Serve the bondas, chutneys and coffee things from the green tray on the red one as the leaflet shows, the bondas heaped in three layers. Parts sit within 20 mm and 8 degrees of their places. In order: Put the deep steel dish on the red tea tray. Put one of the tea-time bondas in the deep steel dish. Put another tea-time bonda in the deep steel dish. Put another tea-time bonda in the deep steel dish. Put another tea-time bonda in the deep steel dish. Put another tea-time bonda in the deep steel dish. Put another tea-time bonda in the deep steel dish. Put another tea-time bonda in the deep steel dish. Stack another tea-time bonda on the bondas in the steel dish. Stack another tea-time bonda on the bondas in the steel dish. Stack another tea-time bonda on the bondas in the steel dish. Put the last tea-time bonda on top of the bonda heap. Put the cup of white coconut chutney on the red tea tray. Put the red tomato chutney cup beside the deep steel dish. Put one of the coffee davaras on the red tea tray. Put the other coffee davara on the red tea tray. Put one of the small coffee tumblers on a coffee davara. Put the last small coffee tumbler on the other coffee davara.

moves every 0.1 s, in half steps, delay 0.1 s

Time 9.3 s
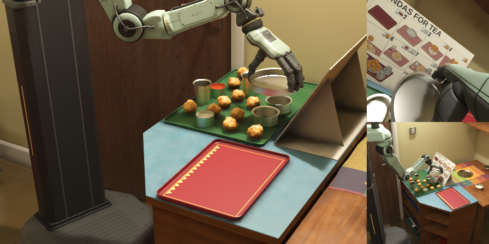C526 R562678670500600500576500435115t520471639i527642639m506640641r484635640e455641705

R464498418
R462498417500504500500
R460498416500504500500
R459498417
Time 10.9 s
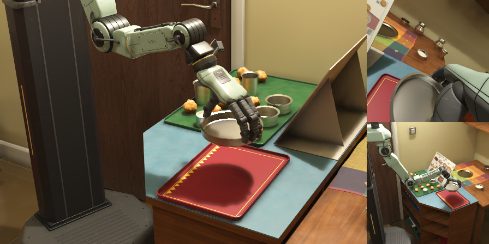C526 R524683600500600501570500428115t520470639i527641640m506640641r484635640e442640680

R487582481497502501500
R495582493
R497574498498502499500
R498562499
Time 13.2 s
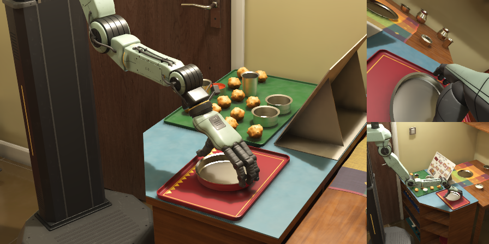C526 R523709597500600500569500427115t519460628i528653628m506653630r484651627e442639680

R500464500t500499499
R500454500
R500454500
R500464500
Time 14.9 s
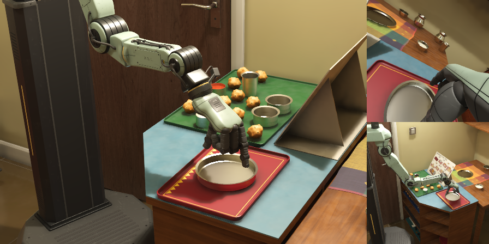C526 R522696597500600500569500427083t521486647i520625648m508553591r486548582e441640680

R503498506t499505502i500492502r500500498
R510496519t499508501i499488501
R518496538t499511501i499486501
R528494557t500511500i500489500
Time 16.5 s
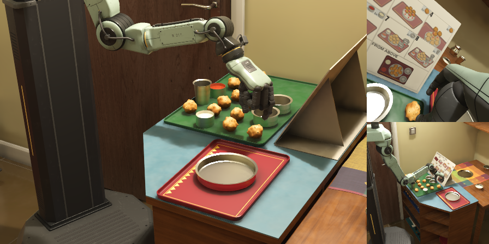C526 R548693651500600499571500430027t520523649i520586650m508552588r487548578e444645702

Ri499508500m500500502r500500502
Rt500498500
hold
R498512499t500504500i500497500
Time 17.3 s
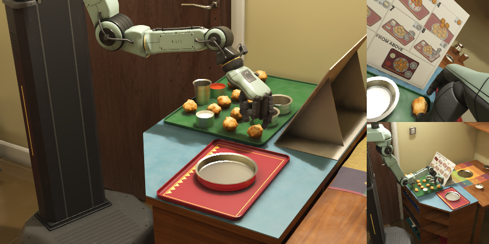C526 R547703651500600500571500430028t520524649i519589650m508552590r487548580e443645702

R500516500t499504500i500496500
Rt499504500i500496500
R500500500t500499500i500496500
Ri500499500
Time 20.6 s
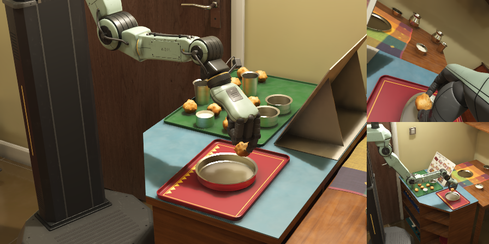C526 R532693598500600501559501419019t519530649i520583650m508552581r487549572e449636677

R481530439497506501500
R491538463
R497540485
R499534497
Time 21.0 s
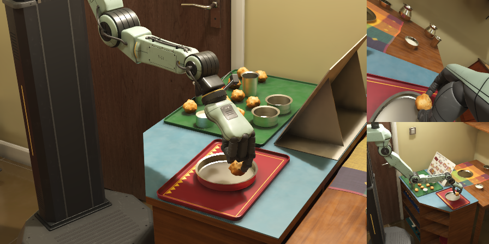C526 R529700586500600501556501417019t519530649i520583650m508552581r487549572e451631671

R500522500
R501510503
hold
hold
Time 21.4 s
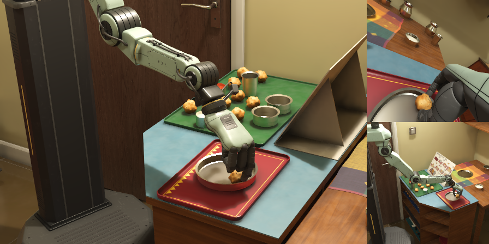C526 R529704586500600500556500417019t519530649i520583650m508552581r487549572e451631671

hold
hold
R500500500t501503500i500498500
Rt500501500i500499500
R500498500t500499500i500501500
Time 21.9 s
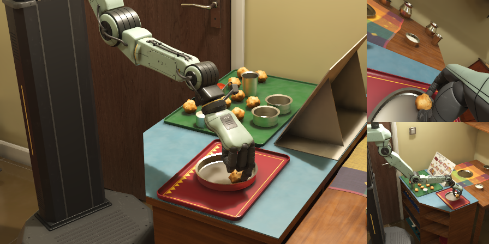C526 R529704586500600500556500417019t520530649i520583650m508552581r487549572e451631671

R500496500
R500492500t500499500i500501500
R500488500t500499500i500501500
R500476500t500496500i500503500
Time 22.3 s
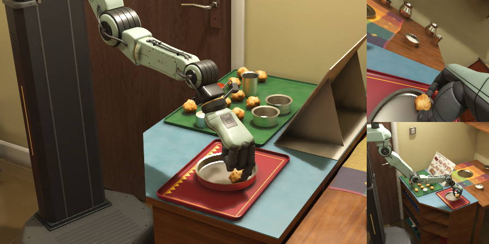C526 R529702586500600500556500417021t519529649i520585650m508552581r487549572e451632671

R500466504t500492500i500507500m500500503r500499503
R500456528t500490500i500510500m500500505r500499505
R500452553502498501500i500507500m500500506r500499506
R501462576m500500505r500500504
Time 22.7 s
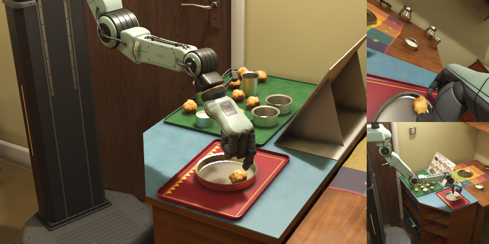C526 R529693592500600500556500417035t519519649i520594650m508552586r487548577e448635676

R502480595500498500500
R501494604r500500501
R501498604502498501500r500500501
R503500605
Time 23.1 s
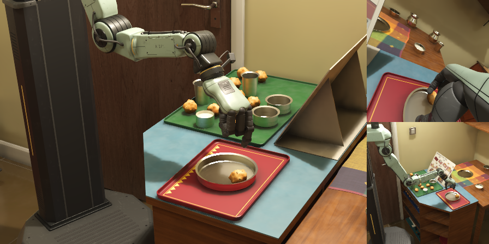C526 R529690614500600499557499418036t519518649i520594650m508552589r487548579e442643690

R503500605502496501500
R501500604
R501500604502498501500
R501500604502498501500
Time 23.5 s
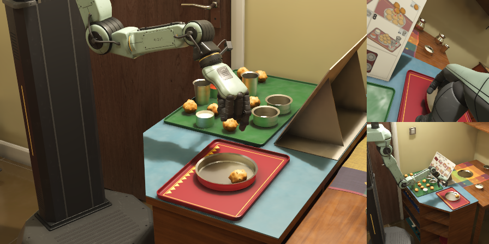C526 R530689637500600499559499419036t519518649i520594650m508552589r487548579e435648702

R502502602m500500501
R503504598502498501500
R502508591
R501514567502498501500
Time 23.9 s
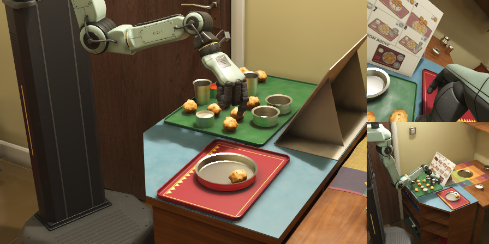C526 R530690659500600499560499420036t519518649i520594650m508552590r487548579e429650709

R502518542
R501514519
R500506504
hold
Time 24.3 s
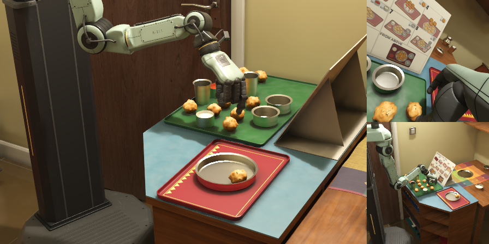C526 R530693664500600499560500420037t519518649i520594650m508552590r487548579e427650711

hold
R500526500t500504500i500497500
R500552500t500505500i500496500
R500556500t500505500i500495500
R500546500t500504500i500496500
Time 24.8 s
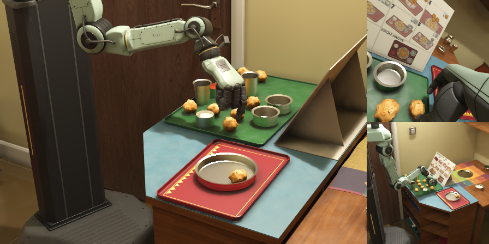C526 R530700664500600500560500420031t519521649i520591650m508552590r487548579e426650711

R500526500501500498500t500504500i500496500
Rt500504500i500496500
Rt500504500i500496500
Rt500505500i500496500
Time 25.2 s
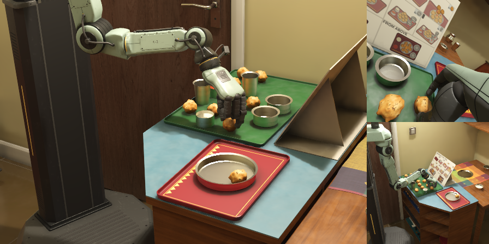C526 R530705664500600500560500420025t520526649i520587650m508552590r487548579e426650711

Rt500505499i500496500
Rt500502499i500499500
Rt500504499i500496499m500500497r500500498
Rm500499496r500500496
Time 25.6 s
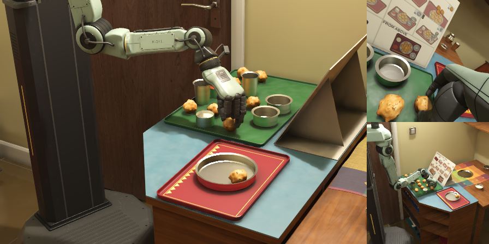C526 R530705664500600500560500420022t519528649i520586650m508552590r487548579e426650711

hold
Rm500500496r500500496
R500492500r500501497
R500484500m500500497
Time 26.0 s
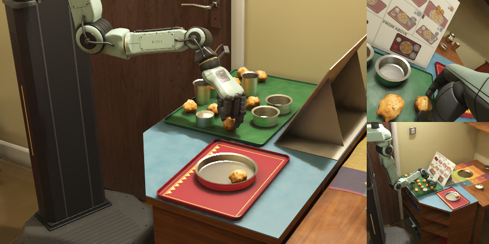C526 R530704664500600500560500420021t519528649i520584650m508552584r487549574e426650711

R500474500m500501497r500501498
R500466500
R500462500
R500464500
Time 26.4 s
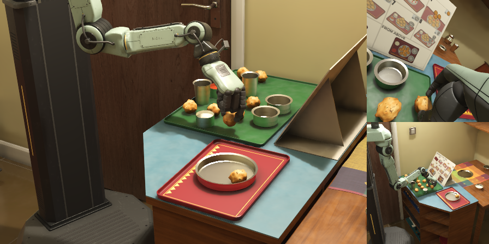C526 R530698664501600500560500420021t519529649i520584649m508553581r487550572e426650711

R500476500
hold
hold
hold
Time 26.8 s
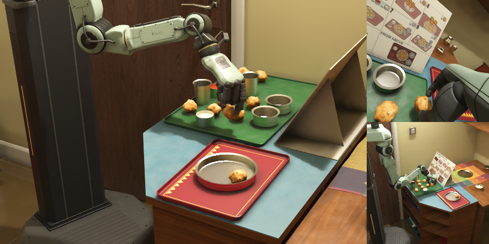C526 R530694664500600500561500420021t519529648i520584649m508553581r487550572e427650711

R501496482500502500500
R503492463500504500500
R504492440500510500500
R505496422500514500500
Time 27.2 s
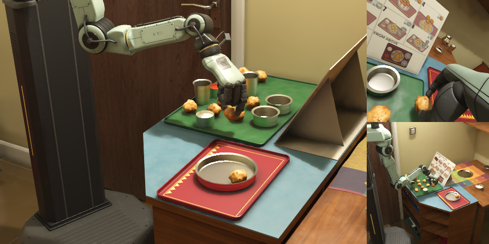C526 R531693654500600500556500417020t519529648i520584649m508553581r487550572e430650709

R508496408500520500500
R507498401499524502500
R508498396497526501500
R509498397498528499500
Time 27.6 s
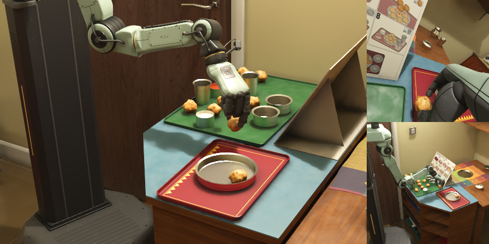C526 R532693635500600501542501409020t519529648i520584649m508553581r487550572e440646700

R508496399498528499500
R507496398497528501500
R507502401497526501500i500497500
R508506404498522499500
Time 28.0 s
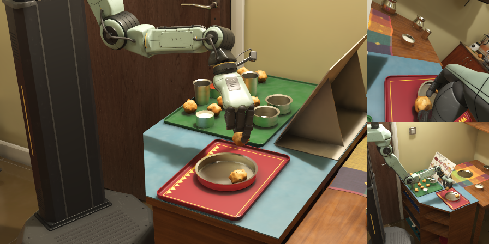C526 R534693612500600501522501403020t519529648i520584650m508553581r487550572e452638688

R507518419498518499500t500504500
R504528436498514499500i500496499
R503538463
R502540485t501504499i501495499
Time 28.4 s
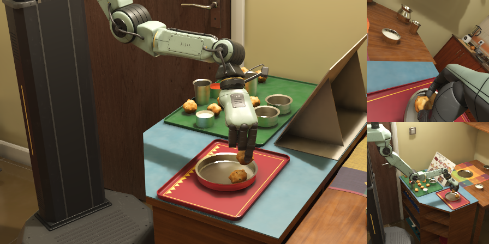C526 R535699598500600501513501401020t519529649i520583650m508553581r487550572e459631678

R502532497
R500522500
R499512502
hold
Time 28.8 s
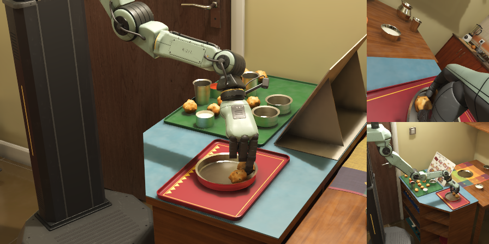C526 R535704597500600500513500401019t520529649i520583650m508553581r487550572e460630678

hold
R502500501t500502500i500498500
R502498501t500499500i499500500
R500498500i500501500
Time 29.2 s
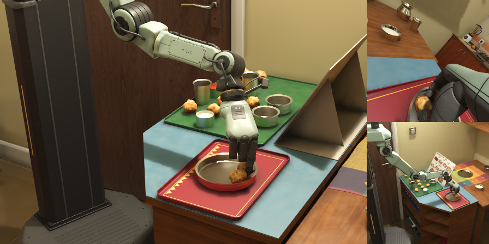C526 R536704597500600500513500401020t520529649i520584650m508553581r487550572e460630678

R500496500t500499500
R500492500t500499500i500501500
R500488500t500499500i500502500
R500478500t500495500i500505500
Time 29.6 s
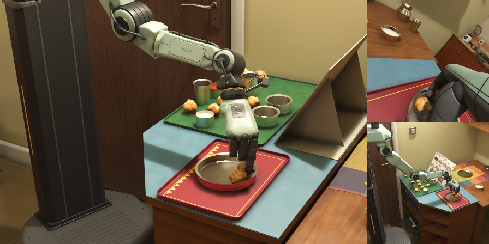C526 R536702597500600500513500401022t519528649i520585650m508553581r487550572e460630678

R500468504t500491500i500509500m500500504r500499504
R501458523t500491500i500508500m500499506r500499506
R500452546499496502500m499500507r500499506
R501462572499494502500
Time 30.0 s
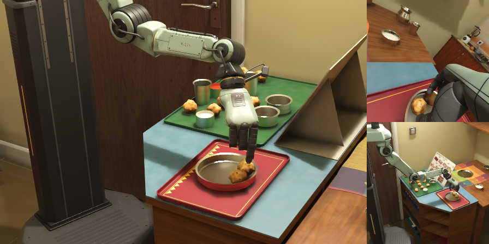C526 R536693602500600500514500401035t519519649i520594650m508552587r487548577e457634682

R502478591502494501500r500500502
R503490598502492501500m500500501
R503498600502490501500
R503502600502490501500
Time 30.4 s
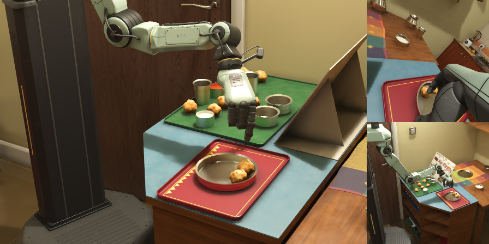C526 R536690623500600500520500402036t519518649i520594650m508553589r487548579e450641694

R503500600502490501500
R503500600502490501500
R503500600502490501500
R502500599502490501500
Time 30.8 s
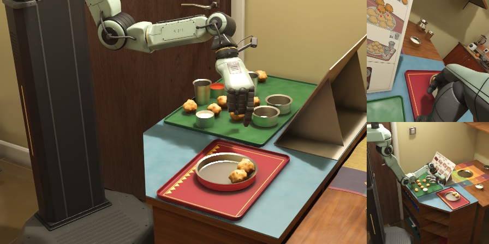C526 R536690645500600500527500404036t520518649i520594650m508553589r487548579e444645703

R502500599502490501500
R503500600500490500500
R504500599500492500500
R503504593502494501500
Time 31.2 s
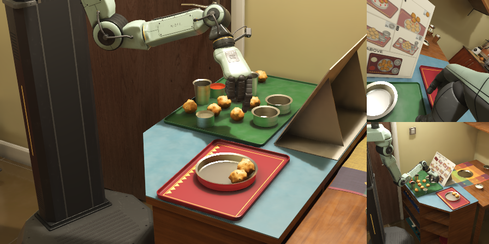C526 R537690667500600499534499406036t520518649i520594650m508553589r487549579e439648711

R502508582502494501500
R502516561
R501518539
R499512518
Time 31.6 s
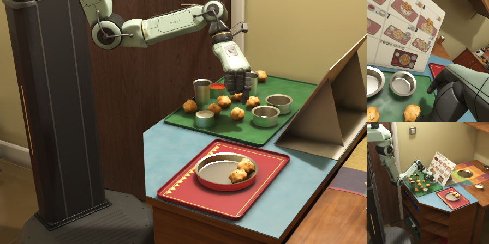C526 R537692681500600499536499407037t520518649i520594650m508553589r487548579e437648714

R500504504
hold
hold
R500526500t500504500i500497500
R503550499t500505500i500496500
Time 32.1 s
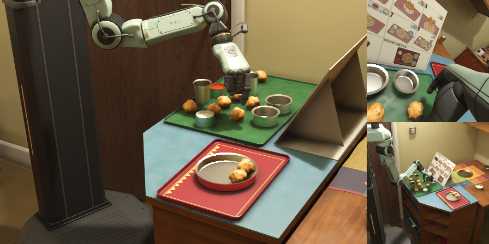C526 R537693682500600500536500407036t519518649i520594650m508553589r487548579e437648715

R501556498t500505500i500496500
R500546500t500504500i500496500
R499526502501500498500t500504500i500496500
Ri500496500
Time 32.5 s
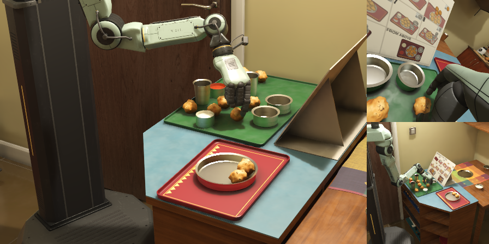C526 R537705682500600500536500407028t520523649i520589650m508553589r487548579e436648715

R498500499t500504500i500496500
Rt500504500i500496500m500500501
Rt500504500i500496500
Rt500500499i499500500
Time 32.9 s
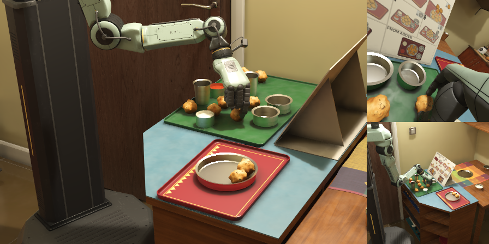C526 R537705682500600500536500407022t520527649i520585650m508552590r487548579e436648714

Rt500504499i500497499m500500498r500500499
Rm500500496r500500496
Ri500496500
R500498500i500497500m500500496r500500496
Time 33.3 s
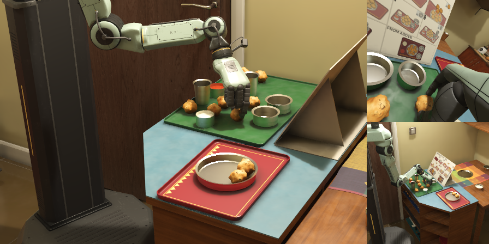C526 R537705682500600500536500407021t520528648i520585650m508552586r487549576e436648714

R500492500m500500496r500501497
R500484500t500504500i500496499
R500474500m500500498r500501498
R500466500
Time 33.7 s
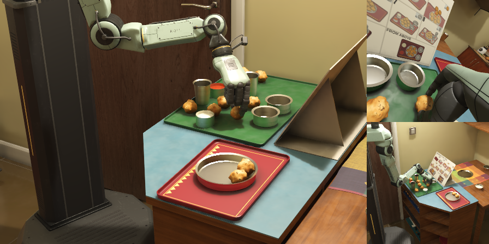C526 R537702682500600500536500407021t520528649i520584650m508552582r487550573e436648714

R500462500
R500462500
R502476501
hold
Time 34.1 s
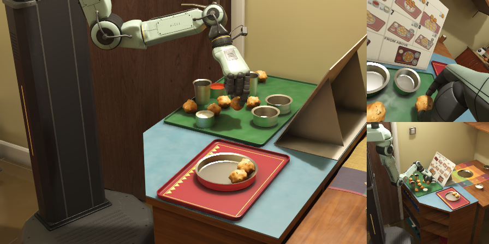C526 R537694682501600500536500407020t520529649i520584650m508552582r487550572e436648714

hold
hold
R495496484500498500500
R493492464t500504499i501496500m500500499
R487492445500494500500
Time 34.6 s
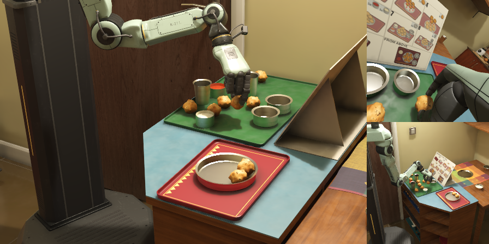C526 R536694680500600500537500407020t520529649i520584650m508552582r487550572e436648714

R484494427500490500500
R480498413500488500500
R478500405500486500500t499504499i500495499
R477500402500484500500
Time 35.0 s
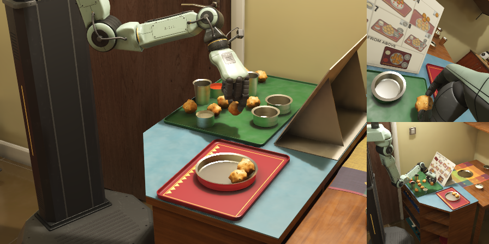C526 R533693663500600501544501410019t520529648i520584650m508552581r487550572e433649709

R477498402498484499500
R477498402498482499500
R477498402498482499500
R478498400498482499500
